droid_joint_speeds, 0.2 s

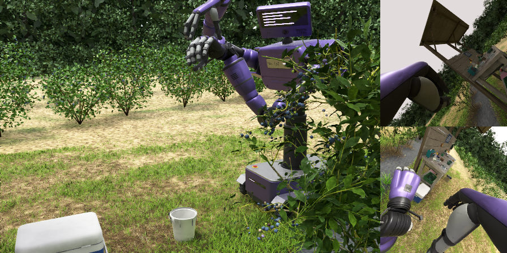R joints 123 2 -56 75 63 -116 62, 767 45 1235, 0 0 -100, 100 0 0, 168, tips 26 -19 216, 37 182 218, 7 183 219, -22 184 213, -49 181 180. L joints 62 -2 -18 105 -46 -80 13, 983 361 1078, 59 57 -58, -61 -16 -78, 15, tips 26 -61 217, 36 -102 219, 7 -103 219, -22 -104 213, -48 -107 191. Torso joints 223. Camera 1690 1981 1123, -38 -90 -20, -92 39 -2

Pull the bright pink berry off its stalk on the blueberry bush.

[0.12, 0.02, -0.03, 0.04, 0.06, 0.00, 0.04, 0.00, 0.000, 0.000, 0.000, 0.000, 0.000, 0.000, 0.000, 0.000, 0.000, 0.000, 0.000, 0.000, 0.000, 0.000, 0.000, 0.05, -0.07, 0.05, 0.05, -0.05, 0.04, -0.07, 0.91, 0.000, 0.000, 0.000, 0.000, 0.000, 0.000, 0.000, 0.000, 0.000, 0.000, 0.000, 0.000, 0.000, 0.000, 0.000, -0.092]
